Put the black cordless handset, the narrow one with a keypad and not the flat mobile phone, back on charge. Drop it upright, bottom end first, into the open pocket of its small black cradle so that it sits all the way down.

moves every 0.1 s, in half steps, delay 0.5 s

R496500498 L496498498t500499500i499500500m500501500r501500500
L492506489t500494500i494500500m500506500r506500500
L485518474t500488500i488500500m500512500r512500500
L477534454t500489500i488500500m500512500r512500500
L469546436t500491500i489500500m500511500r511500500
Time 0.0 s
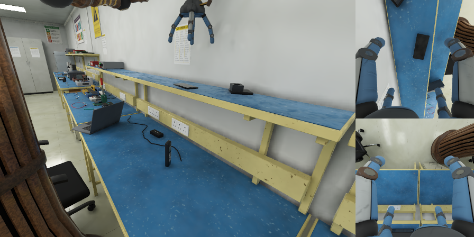C520 R501481237500600500512500599195t500390679i609500679m500609679r391500679e476417337 L516475482500600500488500401195t500610679i610500679m500390679r390500679e417423510

L463554421t500494500i489500500m500511500r511500500e500524504
L461558416t500495500i489500500m500511500r511500500e505522503
L462558414t500495500i489500500m500511500r511500500e512526502
L462558414t500493500i489500500m500511500r511500500e518526500
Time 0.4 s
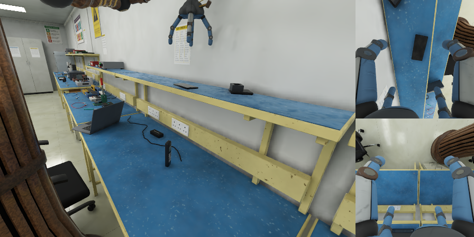C520 R501481237500600499512501599195t500390679i609500679m500609679r391500679e476417337 L514478478500600500488500401182t500601679i601500679m500399679r399500679e416424511

L462558414t500492500i489500500m500511500r511500500
L464558415t500491500i488500500m500511500r511500500
L465560418t500491500i488500500m500511500r511500500
L465564418t500491500i488500500m500512500r512500500
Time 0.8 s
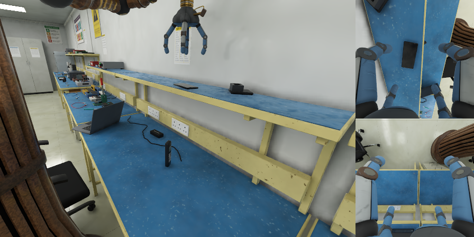C520 R501481237500600499512501599195t500390679i609500679m500609679r391500679e476417337 L507490462500600501488501401160t500592679i587500679m500413679r413500679e416429512

L466568423500502500500t500491500i488500500m500512500r512500500e547532489
L466574427504504497500t500491500i489500500m500512500r512500500
L468582437506504497500t500490500i495500500m500505500r505500500
L470588445508506498500t500489500i496500500m500504500r504500500
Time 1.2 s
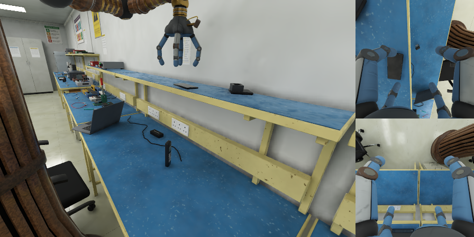C520 R501481237500600499512501599195t500390679i609500679m500609679r391500679e476417337 L500504443500600501488501401137t500582679i574500679m500425679r425500679e420434512

L472594460511506497500t500488500m500502500
L476598473514508496500t500492498i485500497m500515497r515500497e550548479
L478602486514510494500t500498500i499500500m500501500r501500500e540550481
L480604499514510494500t500495499i495500499m500505499r506500499e532554479
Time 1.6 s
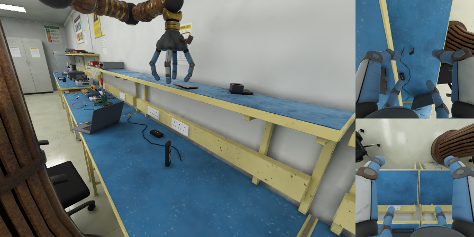C520 R501481237500600499512501599195t500390679i609500679m500609679r391500679e476418337 L493520427501600503486503401112t500571679i561500679m500439679r439500679e430441510

L483604511516510495500t500499501i506500501m500494501r494500501e526552482
L485602519519510494500e518560483
L487600525520512492500e500582482
L490600531523512492500t500501500e491588484
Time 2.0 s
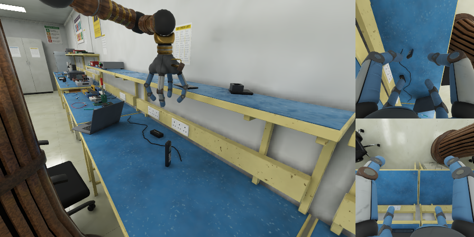C520 R501481237500600499512501599195t500390679i609500679m500609679r391500679e476417337 L488542420503599512481512403092t500558678i553500678m500447678r447500678e441452505

L493596535523512492500e480590482
L495590536523514492500e483578482
L495574531519512494500e476568485
L497552523514508494500e480550487
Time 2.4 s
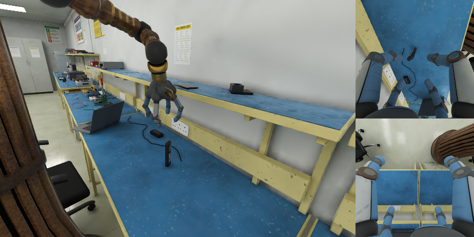C520 R501481237500600499512501599195t500390679i609500679m500609679r391500679e476417337 L485565424509597524475526407094t500557679i556500679m500444679r444500679e447465501

L497528514509504496500e493524492
Le502506496
hold
R497498496
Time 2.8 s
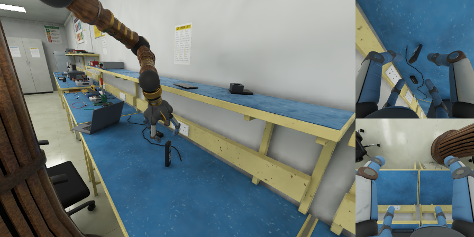C520 R501481237500600499512501599195t500390679i609500679m500609679r391500679e476417337 L484586432517591538468542415096t500558679i557500679m500443679r443500679e444483498

L498498499
hold
hold
hold
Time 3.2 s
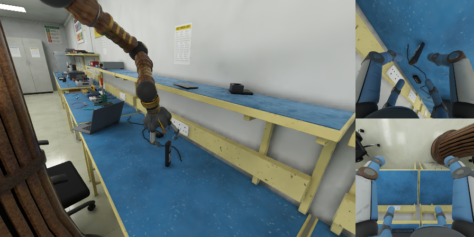C520 R501481237500600499512501599195t500390679i609500679m500609679r391500679e476417337 L484591435520588543466547418096t500558679i557500679m500443679r443500679e441490496

hold
L496496495
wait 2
L499502502t500499500
L502514513t500495500i495500500m500505500r505500500
L508530527e470518505
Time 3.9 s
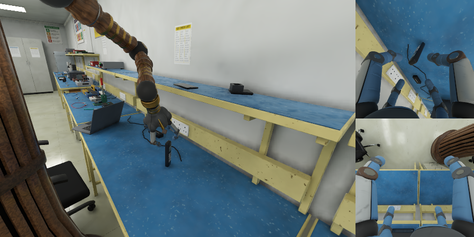C520 R501481237500600499512501599195t500390679i609500679m500609679r391500679e476417337 L484591435520588543466547418096t500558679i557500679m500443679r443500679e441490496

L512546541500498500500t500495500m500505500r505500500e452530506
L513560548t500495500i495500500m500505500r505500500e462524503
L512566541t500495500i495500500m500505500r505500500
L509566525500500500500t500495500m500505500r505500500
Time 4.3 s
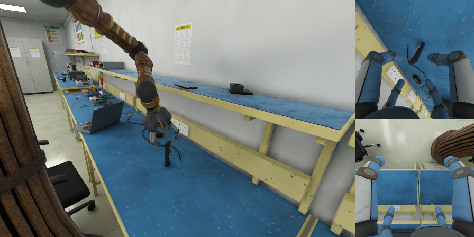C520 R501481237500600499512501599195t500390679i609500679m500609679r391500679e476417337 L484592435520588543466547418095t500558679i557500679m500443679r443500679e441490496

L506554514t500495500i495500500m500505500r505500500
L502540508t500495500i496500500m500505500r505500500e487526491
L498520504t500495500i496500500m500505500r505500500e485520494
L497504501t500495500i496500500m500505500r505500500
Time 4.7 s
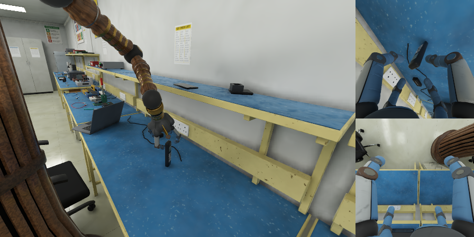C520 R501481237500600499512501599195t500390679i609500679m500609679r391500679e476417337 L487603444519588543467547418082t500551679i551500679m500449679r449500679e433494497

Lt500495500i496500500m500505500r505500500
L497498496t500495500i496500500m500505500r505500500
Lt500495500i496500500m500505500r505500500
Lt500495500i496500500m500505500r505500500
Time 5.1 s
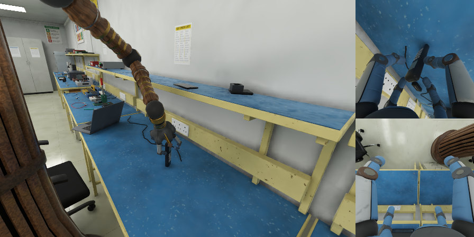C520 R501481237500600499512501599195t500390679i609500679m500609679r391500679e476417337 L489615448518588543467547418070t500545679i546500679m500455679r455500679e431500495

Lt500495500i496500500m500505500r505500500
Lt500495500i496500500m500505500r505500500
Lt500500499i496500500m500500499r505500500
Lt500501499i496500500m500500499r505500500
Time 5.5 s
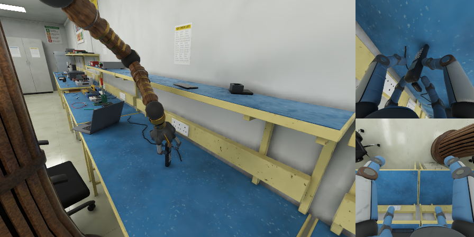C520 R501481237500600499512501599195t500390679i609500679m500609679r391500679e476417337 L489615448519588543467547418058t500538679i541500679m500460679r460500679e430501495

Li495500500r505500500
Li495500500r505500500
Lt500501500i495500500r505500500
Li495500500r505500500
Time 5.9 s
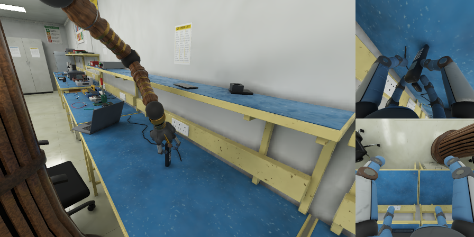C520 R501481237500600499512501599195t500390679i609500679m500609679r391500679e476417337 L489615448519588543467547418051t500534679i537500679m500463680r466500679e430501495

Li495500500r505500500
Li495500500r505500500
Li495500500r505500500
Li495500500r506500500
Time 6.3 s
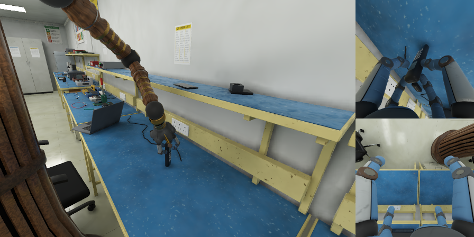C520 R501481237500600499512501599195t500390679i609500679m500609679r391500679e476417337 L489615448519588543467547418053t500535678i532500679m500463679r472500679e430501495

Li495500500r506500500
Li495500500r506500499
Li494500500r501500499
Lt500490496i484500491m500516494r517500490
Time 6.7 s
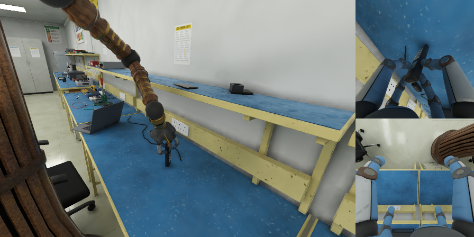C520 R501481237500600499512501599195t500390679i609500679m500609679r391500679e476417337 L489615448519588543467547418054t500536679i526500679m500463679r477500679e430501495

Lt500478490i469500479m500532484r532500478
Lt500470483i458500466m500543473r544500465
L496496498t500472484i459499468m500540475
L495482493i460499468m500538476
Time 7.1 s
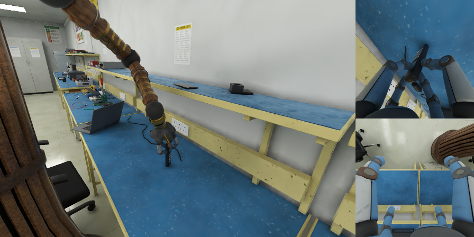C520 R501481237500600499512501599195t500390679i609500679m500609679r391500679e476417337 L489615448519588543467547418054t500536678i522500680m500463679r482500680e430501495

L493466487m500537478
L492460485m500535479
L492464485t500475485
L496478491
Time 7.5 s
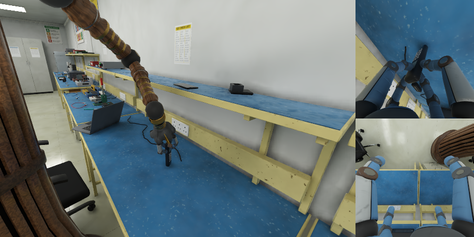C520 R501481237500600499512501599195t500390679i609500679m500609679r391500679e476417337 L489615447518588543467547418045t500533677i519501678m500468676r483501678e430501495

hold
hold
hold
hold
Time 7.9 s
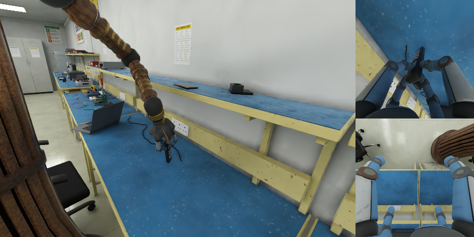C520 R501481237500600499512501599195t500390679i609500679m500609679r391500679e476417337 L487608445519588543467547418042t500531677i519501678m500469676r483501678e429499496

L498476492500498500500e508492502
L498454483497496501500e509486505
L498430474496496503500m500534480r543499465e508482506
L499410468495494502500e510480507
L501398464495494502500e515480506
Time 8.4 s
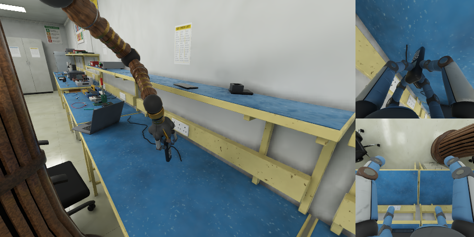C520 R501481237500600499512501599195t500390679i609500679m500609679r391500679e476417337 L487607444519588543467547418042t500531676i519501678m500469676r483501678e429499496

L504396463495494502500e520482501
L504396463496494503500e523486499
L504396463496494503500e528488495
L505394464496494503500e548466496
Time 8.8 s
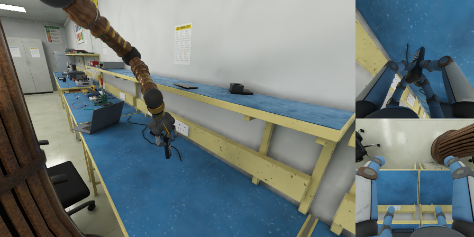C520 R501481237500600499512501599195t500390679i609500679m500609679r391500679e476417337 L487598441517589542468545416042t500531676i519501678m500469676r483501678e430496497

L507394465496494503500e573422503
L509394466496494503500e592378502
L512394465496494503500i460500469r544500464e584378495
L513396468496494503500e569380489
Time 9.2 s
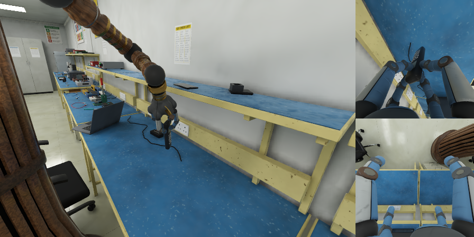C520 R501481237500600499512501599195t500390679i609500679m500609679r391500679e476417337 L488576434514591538472541413042t500531676i519501678m500469676r483501678e433492498

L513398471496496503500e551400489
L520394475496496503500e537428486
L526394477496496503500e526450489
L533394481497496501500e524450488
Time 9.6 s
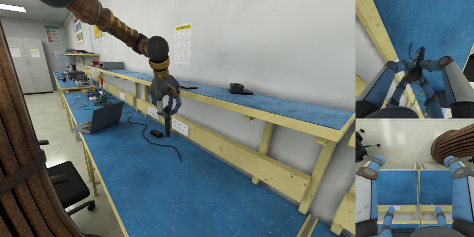C520 R501481237500600499512501599195t500390679i609500679m500609679r391500679e476417337 L490553427511593535475537411042t500531676i519501678m500469676r483501678e446476499

L540398485497496501500e525446486
Re500506500 L549402492497496501500e521446486
L556406498497496501500e516448488
L562412506e514448487
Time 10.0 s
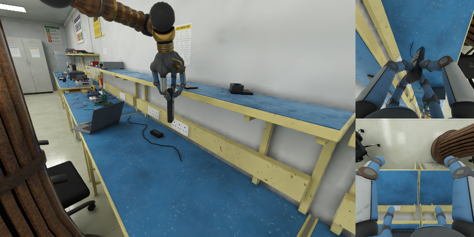C520 R501481237500600499512501599195t500390679i609500679m500609679r391500679e476417337 L493531420509594533477534409042t500531676i519501678m500469676r483501678e458455496

L567422511499498502500m500533481r544500463e508420486
L575430517e499382481
L581434523500498500500e494368474
L583440526e502410471
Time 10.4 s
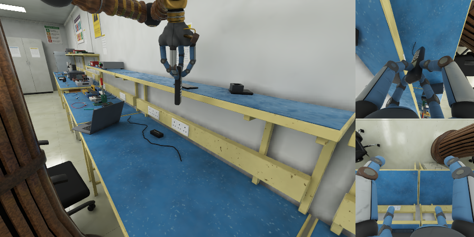C520 R501481237500600499512501599195t500390679i609500679m500609679r391500679e476417337 L502509418507595530479531407042t500531676i519501678m500469676r483501678e462444494

L589446529499500497500e513462475
L591454533e523490478
L593458538e528498477
L593464538e534500471
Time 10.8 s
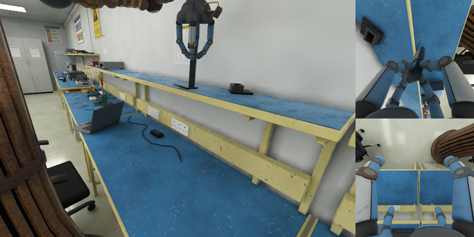C520 R501481237500600499512501599195t500390679i609500679m500609679r391500679e476417337 L515494420505596529480529407042t500531676i519501678m500469676r483501678e463425491

L593470538e539502466
L590478535e539506466
L586486535e542512464
L569498528e538516468
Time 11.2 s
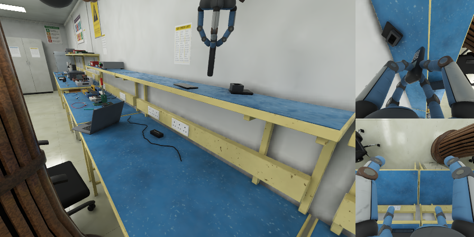C520 R501481237500600499512501599195t500390679i609500679m500609679r391500679e476417337 L537480427505596528480529406042t500531676i519501678m500469676r483501678e465412485

L547506518e528516477
L522508510
hold
Lm499533482r545500462
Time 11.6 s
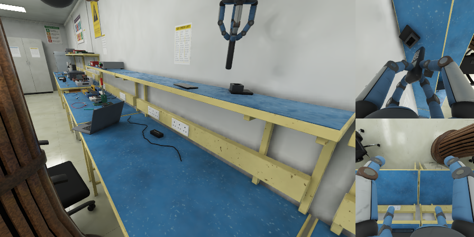C520 R501481237500600499512501599195t500390679i609500679m500609679r391500679e476417337 L558474436504596528480528406042t500531676i519501678m500469676r483501678e471412479

hold
L497496496501500498500
L497498496
hold
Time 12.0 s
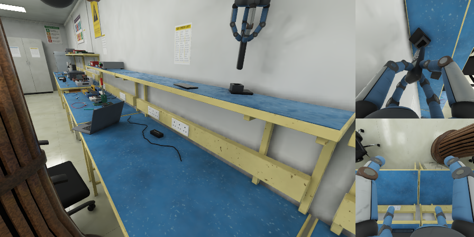C520 R501481237500600499512501599195t500390679i609500679m500609679r391500679e476417337 L570475441505596528481528406042t500531676i519501678m500469676r483501678e477414475

L496510498
L496524498
L496540498
L496550498498500499500e507530504
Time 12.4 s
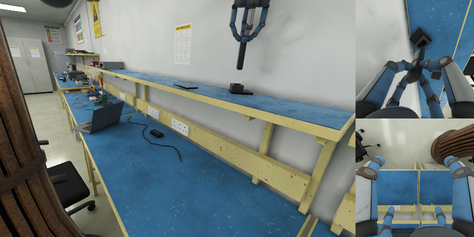C520 R501481237500600499512501599195t500390679i609500679m500609679r391500679e476417337 L570475441506596529481529406042t500531676i519500678m500469676r483500678e476414475

L498544499e505526503
L496532498498502499500e506522501
L496516495
hold
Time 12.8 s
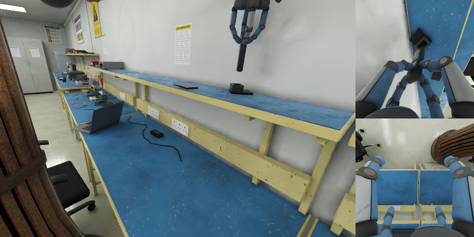C520 R501481237500600499512501599195t500390679i609500679m500609679r391500679e476417337 L570478441506596529481529406042t500531676i519500678m500469676r483500678e477416475

hold
L496496498
hold
hold
